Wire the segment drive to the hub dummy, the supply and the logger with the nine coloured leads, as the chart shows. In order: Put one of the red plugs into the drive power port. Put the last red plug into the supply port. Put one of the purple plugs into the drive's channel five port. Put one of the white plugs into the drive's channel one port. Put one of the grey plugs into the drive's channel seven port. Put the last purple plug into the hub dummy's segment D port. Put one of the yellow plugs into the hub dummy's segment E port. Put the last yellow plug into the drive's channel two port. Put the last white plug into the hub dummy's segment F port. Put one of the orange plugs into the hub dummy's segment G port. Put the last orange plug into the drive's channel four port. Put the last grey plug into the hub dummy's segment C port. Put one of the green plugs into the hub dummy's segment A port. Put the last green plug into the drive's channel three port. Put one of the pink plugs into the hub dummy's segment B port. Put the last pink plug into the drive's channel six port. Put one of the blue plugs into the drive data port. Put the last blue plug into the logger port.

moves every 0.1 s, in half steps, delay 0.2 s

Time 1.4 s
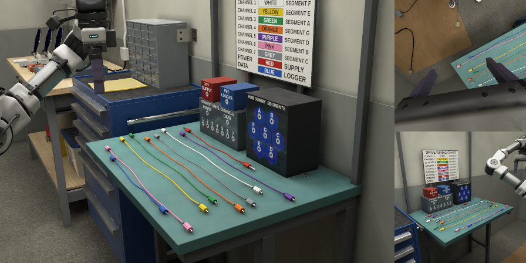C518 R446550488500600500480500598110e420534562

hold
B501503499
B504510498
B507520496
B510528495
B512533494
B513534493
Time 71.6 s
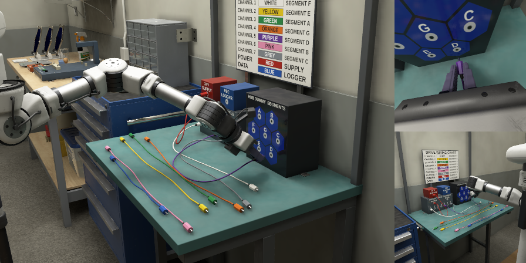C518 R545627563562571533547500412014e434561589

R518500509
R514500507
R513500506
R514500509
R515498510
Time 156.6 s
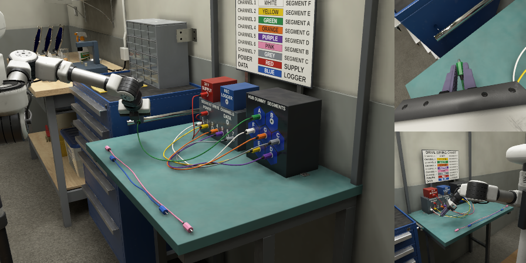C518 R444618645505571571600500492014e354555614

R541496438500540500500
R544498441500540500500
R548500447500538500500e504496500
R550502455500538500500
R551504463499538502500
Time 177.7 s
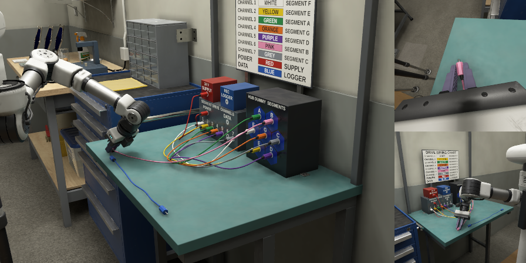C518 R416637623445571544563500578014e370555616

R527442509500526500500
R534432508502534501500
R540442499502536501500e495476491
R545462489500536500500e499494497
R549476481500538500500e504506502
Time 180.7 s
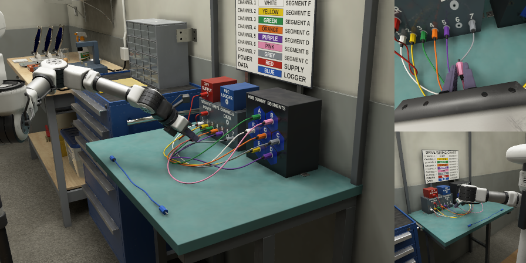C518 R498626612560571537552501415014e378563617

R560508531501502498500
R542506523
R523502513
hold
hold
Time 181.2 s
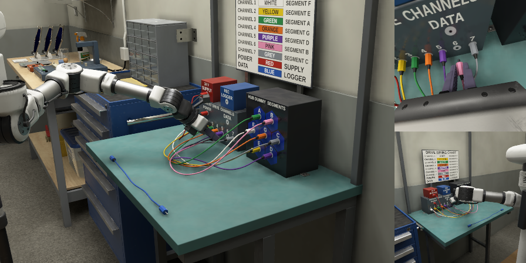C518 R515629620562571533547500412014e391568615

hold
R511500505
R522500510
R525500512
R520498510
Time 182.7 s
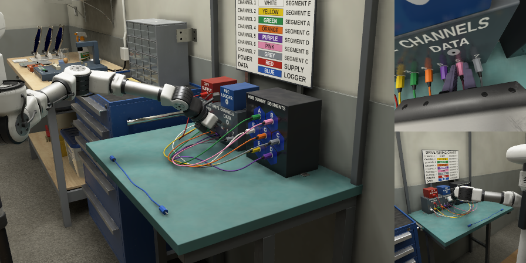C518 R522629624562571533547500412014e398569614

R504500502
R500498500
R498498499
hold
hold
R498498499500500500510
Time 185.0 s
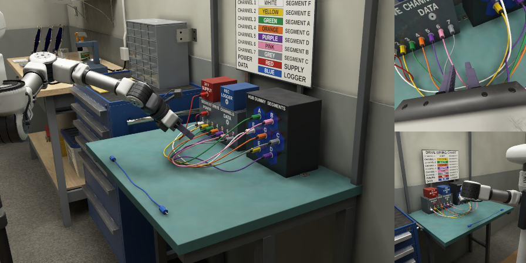C518 R492618599568571521530500405023e370558616

R486488409500538500500
R486494409499538502500
R487498407499538502500e504500502
R488498405498540499500e507524508
R487500407498540499500e512526508
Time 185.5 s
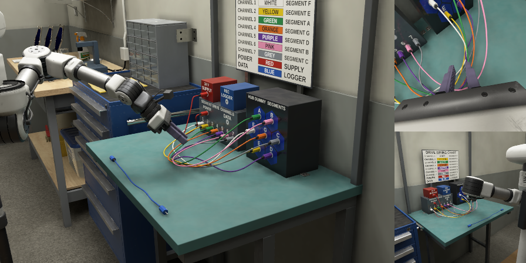C518 R488615575570571497495501400023e367552614

R487502407500538500500
R487502407500538500500
R487502407499540502500
R487504407499538502500
R485506406500538500500
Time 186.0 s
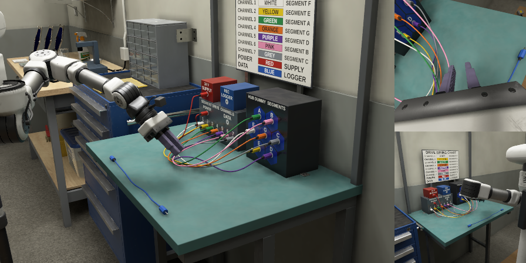C518 R484615550565571472460500408023e371556616

R484508408500538500500
R484508410500538500500
R481512411500538500500
R478516412500540500500
R475526423499538502500
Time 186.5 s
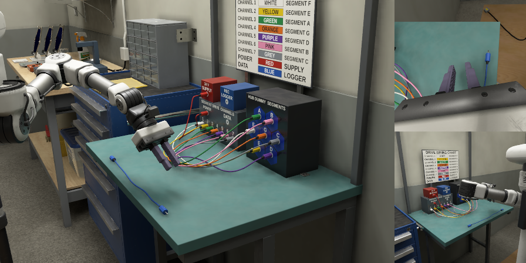C518 R480616526551571452431500428023e384559615

R470540439499532502500
R469546458500524500500
R472542475500518500500
R481530489500510500500
R491514496500504500500
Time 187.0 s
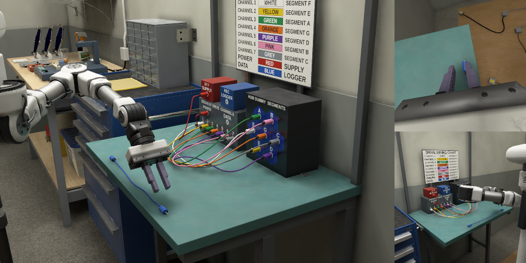C518 R472626509534571438413500451023e396569614

hold
hold
hold
R508510493
R514522485
R514534485
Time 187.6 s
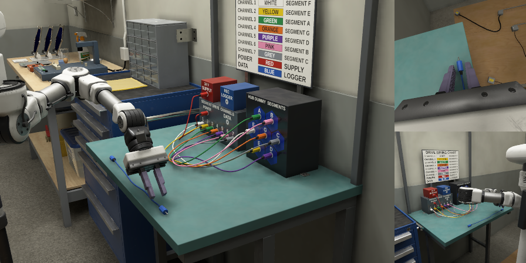C518 R471628508533571438412500453023e396570614

R510538489
R504532495500498500500
R501522498
R500510500
R500504500
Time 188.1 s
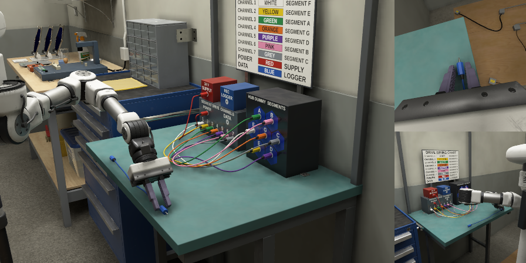C518 R474637505533571438412500453023e402574613

hold
R500504500500500500477
hold
hold
R502504501
hold
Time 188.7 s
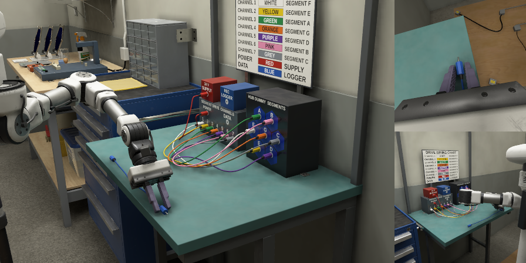C518 R473637505533570437412500453014e402575613

hold
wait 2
R511484505500494500500
R521462512500488500500
R525438526501480498500
R527430540501472498500
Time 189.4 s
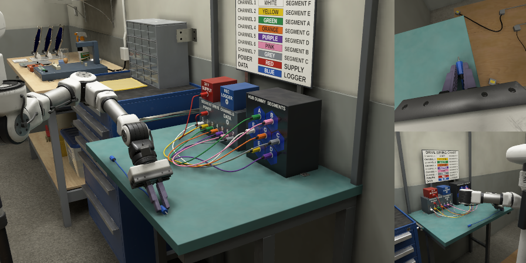C518 R475635506535571438413499450014e402573613

R524442561500466500500
R522460575500464500500e446464510
R515472583500464500500e439470511
R512480586500464500500e441474507
R511484588500464500500e440486509
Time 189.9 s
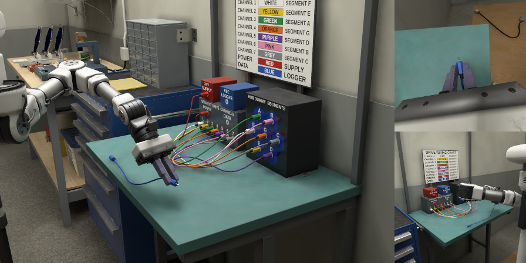C518 R481621518549571449428500430014e393564614

R510486589500464500500e444490506
R509488591500464500500
R509490591500464500500
R508490593500462500500
R507492592500462500500
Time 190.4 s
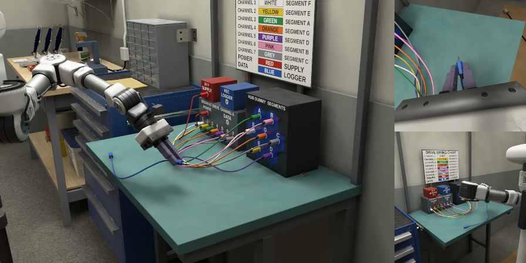C518 R484617541563571468455500411014e377560616

R507492592500464500500
R507492590502464501500e474494499
R508492593503464499500e479490497
R509492591501464498500
R509492591500462500500
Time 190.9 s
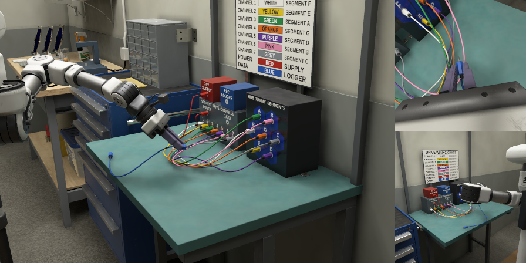C518 R486615566570571490487499401014e368559616

R509494591500462500500
R512494590500464500500
R515494589500464500500e509496500
R524496587500464500500e527496500
R534500585502464501500e539500501
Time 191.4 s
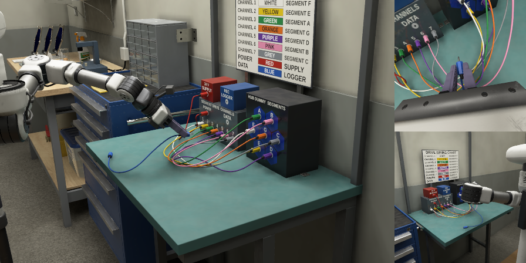C518 R489613593569571516523499403014e366559616

R554506577502472501500e557508501
R572508568501482498500e567510499
R578510555501490498500e568514497
R572510544
R559510531
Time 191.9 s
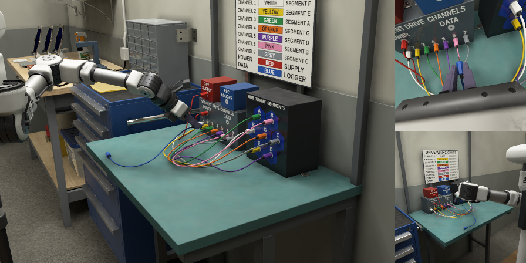C518 R500614612563571532546500411014e377560616

R543506521
R524502510
hold
R500500500
hold
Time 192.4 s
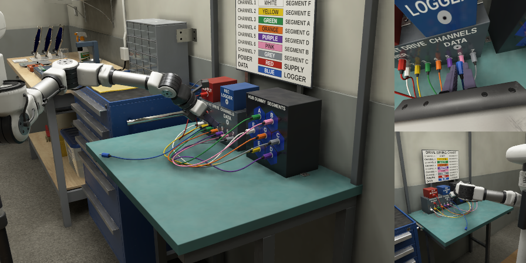C518 R514616620562571534547500412014e389564615

R502500501
R511500505
R520498510
R520500510
R518500509
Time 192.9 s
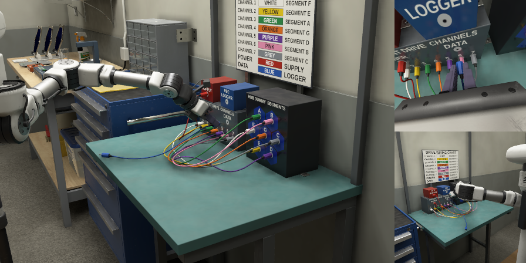C518 R516616621562571534547500412014e390564615

R516498508
R514498507
R511500505
R509500504
R507498503
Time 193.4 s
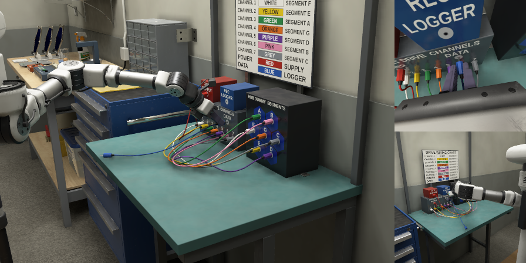C518 R519616623562571534547500412014e394565614

hold
hold
hold
hold
R507498503
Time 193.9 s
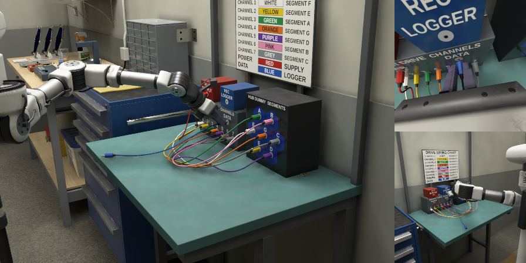C518 R520616623562571533547500412014e395565614

R512498508
R515498510
R517500511
R518500509
hold
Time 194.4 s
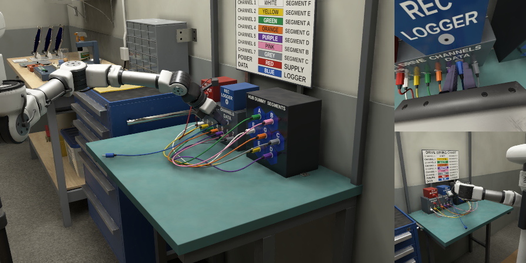C518 R522616624562572533547500412014e396566614

hold
R504498502
R500498500
R498498499
hold
hold
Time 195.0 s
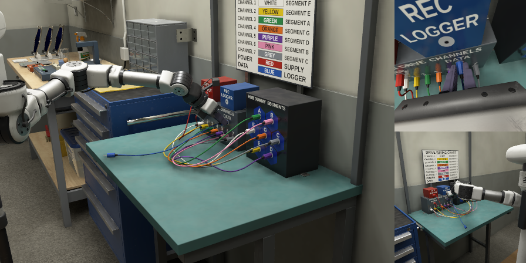C518 R522616624562571533547500412014e396566614

R498498499500498500510
R498498499500498500509
hold
hold
hold
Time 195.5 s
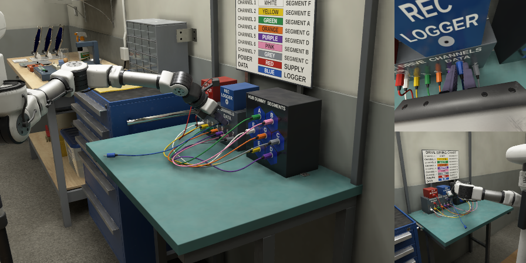C518 R522616624562571534548500412016e396566614

hold
R489500495
R471496486
R447490472
R424488459
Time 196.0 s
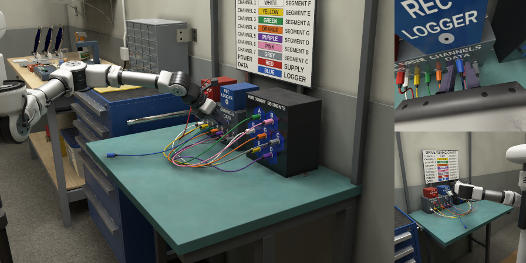C518 R520616623562571534548500412023e395565614

R410488452e425472508
R405490452500496500500e424474505
R408492460500488500500e435478502
R416494471499476502500e454476498
R428496483499468502527
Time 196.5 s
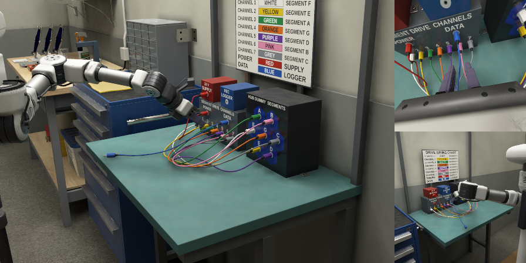C518 R497612611561570537551500414023e375559616

R442498492500464500500
R449498500500462500500
R452500503499462502500
R452502503499462502500
R452504503500462500500
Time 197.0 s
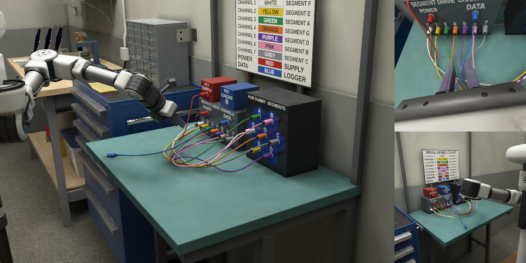C518 R482611609548570552573500432025e372556615

R453504502500462500500
R452504503500462500500
R452504503500462500500
R452504503500462500500
R452504503499462502500e512492497
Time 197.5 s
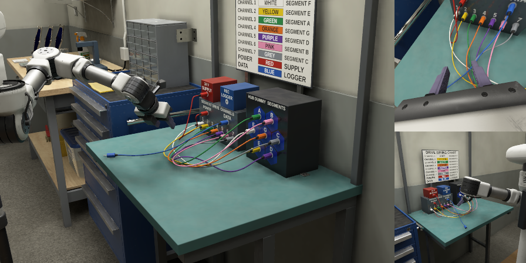C518 R468612610526570566593499464050e375553615

R452504503499462502500
R452506503500464500500
R450506502500464500500
R450506502499462502500e508494497
R452506503499462502500e509476491
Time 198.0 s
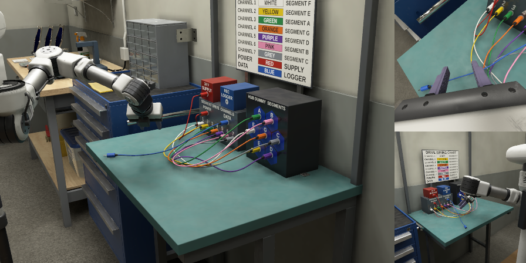C518 R456613611505571571600499494050e377553614

R453506502500462500500e504474491
R451506501500462500500
R453510502500464500500e498496499
R453510502500464500500e499482493
R451510501500462500500e499480493
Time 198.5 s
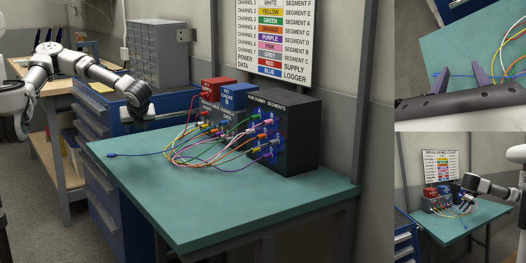C518 R442615611478571567595500531050e378549613

R452512499500462500500e496494498
R454516498499464502500e496500500
R455522496499464502500e497490496
R459528493500464500500e502492496
R463538489500468500500e503508504
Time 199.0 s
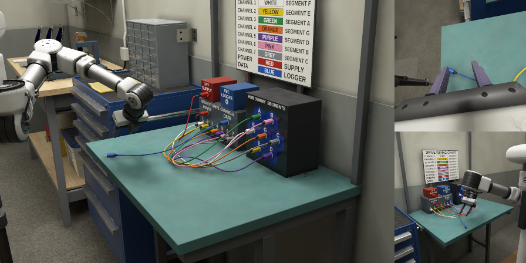C518 R430619611459571557581500558050e377547612

R473542487500474500500
R479536488500480500500
R487522494500486500500
R495510497
hold
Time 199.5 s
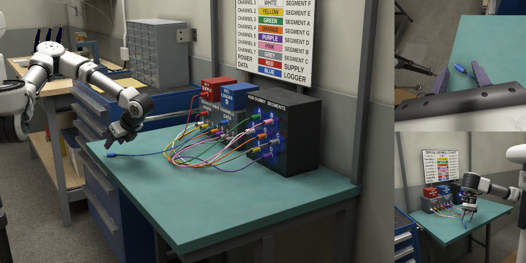C518 R422628608446570546564500576050e378549613

hold
R500500500
R494506504
R485516508
R481526511500498500500
R484536510
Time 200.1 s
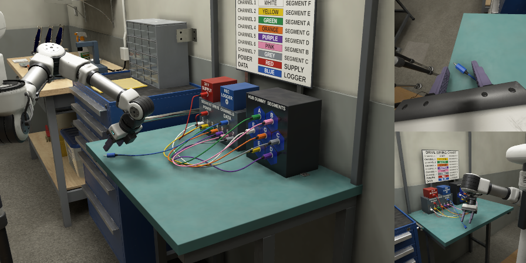C518 R421630609445571545563500578050e377551614

R491536505
R496528503e505508503
R500516500e507496499
Re505494498
hold
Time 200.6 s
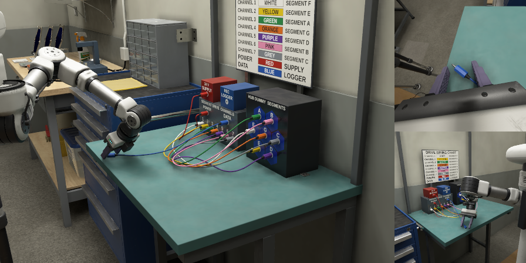C518 R418637610445570544563500578050e376554615

hold
R500504500498500499460
R500504500498500499460
R500504500499500497460
hold
R502504501501500498460
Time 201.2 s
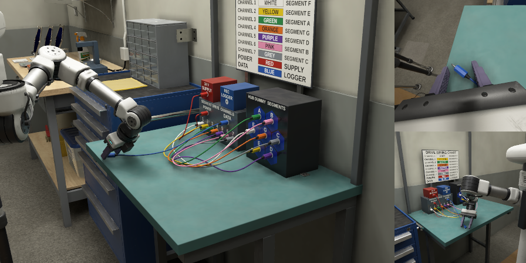C518 R418637610445571544563501578044e377553614

R501504503500500500470
hold
hold
R500504500501500498500
hold
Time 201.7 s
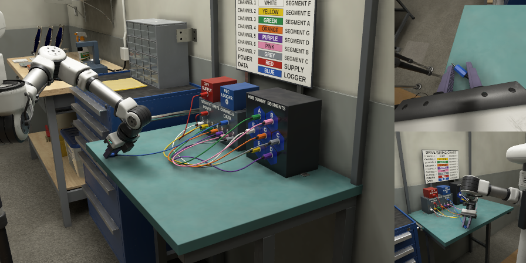C518 R418637610444570544563501578014e377553614

hold
hold
R508486506500506500500
R519464511500516500500
R531442515500526500500
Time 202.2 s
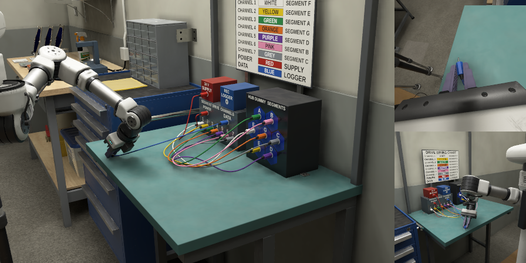C518 R419636611445571545564500577014e377552614

R540432515500532500500
R548438512500536500500e494476490
R553452510500536500500e496500500
R553462506500536500500e502502501
R554464504500536500500e506492496
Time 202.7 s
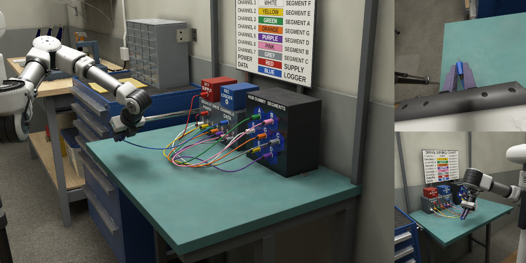C518 R429623614459571557581500558014e376545611

R555468502502538501500e505496498
R557470501502538501500e504500500
R557472501500536500500e501506503
R555472500500536500500e499504502
R555474500501536498500
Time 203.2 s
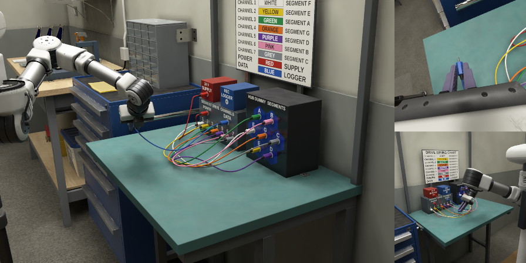C518 R443614615480570568596501528014e377544611

R556476498501536498500
R558476499500536500500
R558476499500538500500e496510505
R556476498500538500500e494528513
R556478498500536500500e495524511
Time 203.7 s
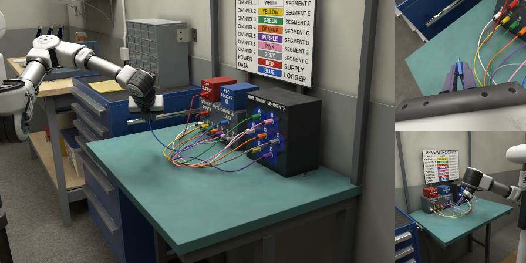C518 R460606614506571571600501492014e377544611

R558478499500536500500e497512505
R559478497501536498500e498520508
R558478499501536498500e498534513
R560480500500536500500e499530511
R561480503500536500500
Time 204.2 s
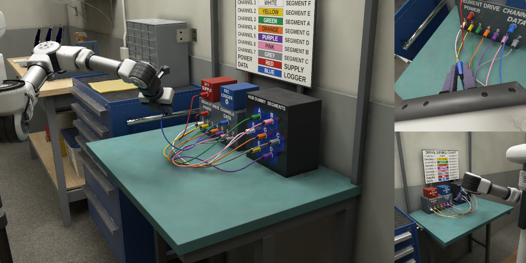C518 R475600614528571565591500459014e377551614

R562482501500536500500
R563484504498538499500
R564486505499538497500
R567488508501536498500
R573494511500536500500
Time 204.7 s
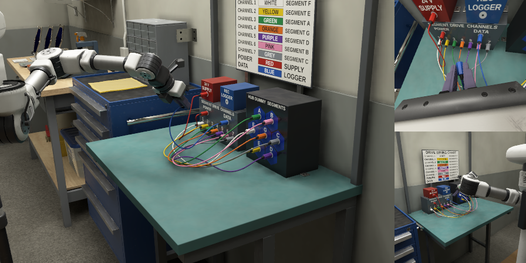C518 R490596615546571553575500434014e378554615

R576502517500534500500
R572510521500530500500
R559510520501522498500
R542508514499516497500
R521504508
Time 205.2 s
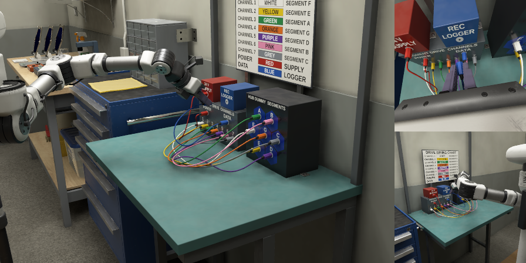C518 R509596619560571537552501415014e385560615

R505502503500504500500
R500500500
hold
hold
R513500506501498498500
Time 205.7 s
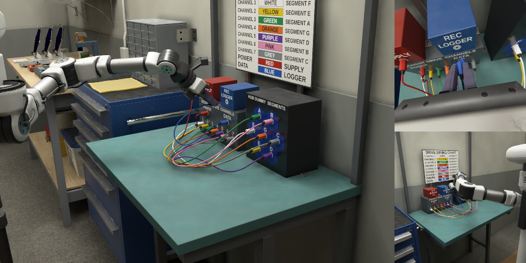C518 R513597620562571533547500412014e388563615

R523500511502498496500
R523500511
R517500511
R514498509
R512500508
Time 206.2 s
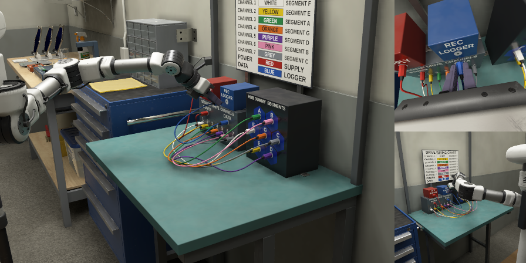C518 R518597622563569534548500412014e392563615

R513500506
R511500505
R507500503501498498500
hold
hold
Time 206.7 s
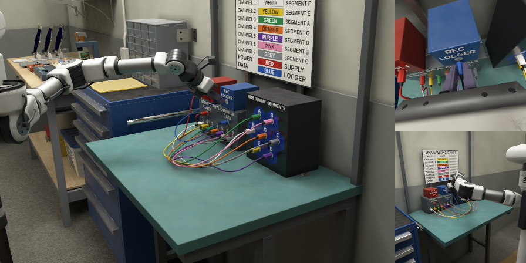C518 R520597624563570535548500412014e394564614

R508500506
R514500509
R515498510
R517498511
R517498511
